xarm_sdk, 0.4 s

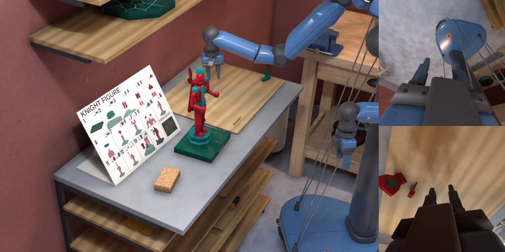R 560 -384 922, -10 -12 -99, -99 -2 11, 33. L 133 216 876, -7 0 -100, 0 -100 0, 59. Base. Camera 847 1809 2170, -7 -82 -57, -100 8 1
right.set_servo_cartesian([560.4, -383.9, 921.8, 173.9, -6.8, -88.2])
right.set_gripper_position(299)
left.set_servo_cartesian([133.0, 216.2, 876.0, -180.0, 4.0, -0.2])
left.set_gripper_position(534)
base.move(0.0, 0.0, 0.0)

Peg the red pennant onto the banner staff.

right.set_servo_cartesian([576.4, -381.5, 924.7, 174.3, -8.1, -94.9])
left.set_servo_cartesian([133.1, 216.3, 875.9, -180.0, 4.0, -0.2])
base.move(0.0, 0.2, 0.0)
